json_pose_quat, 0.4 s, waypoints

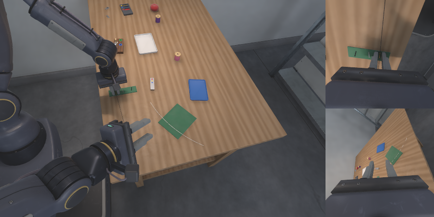R 495 42 237, 70 55 -46, 6 -69 -72, 34. L 393 334 16, 0 0 -100, -99 -17 0, 11. Camera 476 -145 681, 14 48 -87, 98 -17 7
{"right": {"position": [0.495, 0.042, 0.237], "rotation": [0.376, -0.845, 0.124, -0.360], "gripper": 0.034}, "left": {"position": [0.393, 0.334, 0.016], "rotation": [0.000, -0.764, 0.645, 0.000], "gripper": 0.011}}

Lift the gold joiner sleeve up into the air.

{"left": {"position": [0.392, 0.334, 0.015], "gripper": 0.000}}
